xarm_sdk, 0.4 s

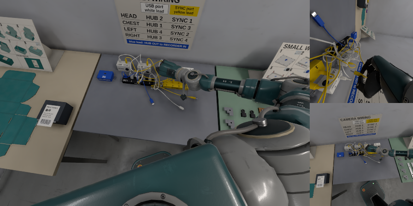R 552 -224 155, 82 -22 -53, 33 94 11, 0, tips 18 36 106, 19 56 108, 6 45 63, -10 43 56, -22 42 51. Base. Head -18 65. Camera 109 -24 742, 39 -13 -91, -31 -95 0
arm.set_servo_cartesian([552.4, -223.8, 154.7, 168.2, 57.4, 150.9])
arm.set_gripper_position(0)
arm.move_thumb(18.4, 35.8, 106.0)
arm.move_index(19.0, 56.3, 108.0)
arm.move_middle(6.4, 45.1, 62.7)
arm.move_ring(-10.2, 43.1, 55.8)
arm.move_little(-21.7, 42.1, 50.6)
base.move(0.0, 0.0, 0.0)
head.move(-18.1, 65.4)

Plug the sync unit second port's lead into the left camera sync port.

arm.set_servo_cartesian([610.1, -276.3, 136.1, 166.2, 61.8, 149.0])
arm.set_gripper_position(4)
arm.move_thumb(19.8, 43.2, 101.8)
arm.move_index(19.8, 48.5, 103.3)
arm.move_middle(6.4, 45.1, 61.7)
arm.move_ring(-10.4, 43.4, 55.4)
arm.move_little(-21.3, 42.1, 50.6)
base.move(0.0, 0.1, 0.0)
